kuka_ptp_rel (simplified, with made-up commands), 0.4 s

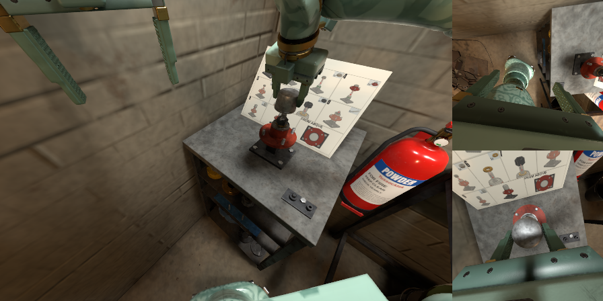R joints 135 39 -106 102 -124 122 69, 522 -242 232, 20 -27 -94, -80 -60 0, 58. L joints 147 25 -96 96 -90 122 -132, 406 81 343, 2 -1 -100, 30 -95 1, 110. Torso joints 257. Base. Camera 179 -14 431, 67 -12 -73, -17 -98 0

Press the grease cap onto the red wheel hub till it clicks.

R: PTP_REL {A1 -1.50, A2 0.97, A3 -0.49, A4 -0.26, A5 -0.83, A6 -1.62, A7 -0.06}
R: GRIP(48.2)
L: PTP_REL {A1 -0.02, A2 -0.06, A3 -0.01, A4 -0.06, A5 0.00, A6 0.00, A7 0.00}
